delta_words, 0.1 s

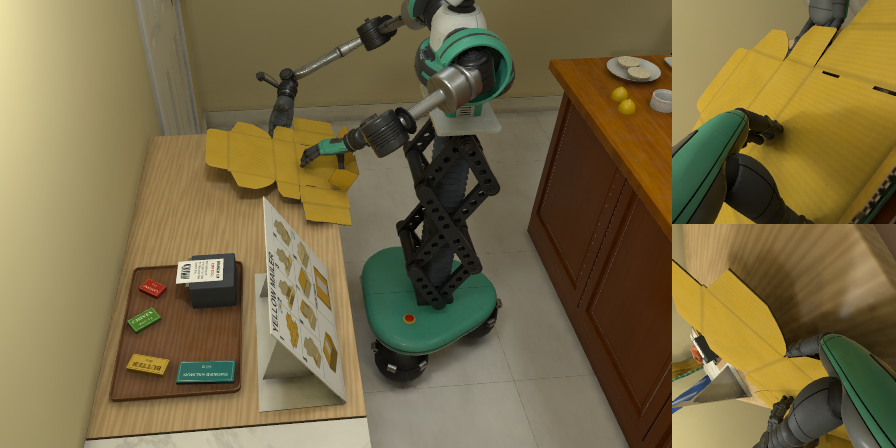R -177 1151 1790, 18 -23 -96, -40 87 -28, 96, tips 15 -12 123, 21 107 124, 4 106 126, -13 107 122, -28 104 102. L -36 1225 1652, -28 96 -4, 93 26 -26, 96, tips 15 12 122, 21 -106 124, 4 -107 125, -13 -107 121, -28 -104 102. Base. Camera 2126, 0 66 75, 100 0 0

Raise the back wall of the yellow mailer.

R right 7 down 6 away 1 ccw 1 tipleft 8t500500500i500498501m500499500r500500500l500500500 L left 5 down 12 near 1 tipaway 1 tipright 7 close 8t500495501i500500500m501502501r500501500l499500500 B500500500
